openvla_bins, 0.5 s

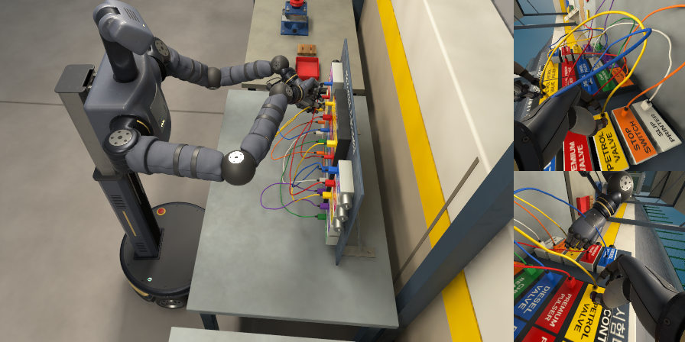R 225 -241 1364, 82 36 45, 0 -78 62, 10, tips 15 29 125, 15 65 126, 6 43 74, -10 40 66, -21 39 59. L 232 -248 1546, 81 40 42, 7 -78 62, 2, tips 15 -35 124, 16 -59 126, 6 -45 64, -10 -43 57, -22 -42 52. Base. Camera 1260, 0 -62 -78

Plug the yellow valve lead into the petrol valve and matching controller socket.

128 128 128 128 128 128 25 128 128 128 128 128 128 128 128 128 128 128 128 128 128 128 128 129 125 128 128 128 0 128 128 128 128 128 128 128 128 128 128 128 128 128 128 128 128 128 128
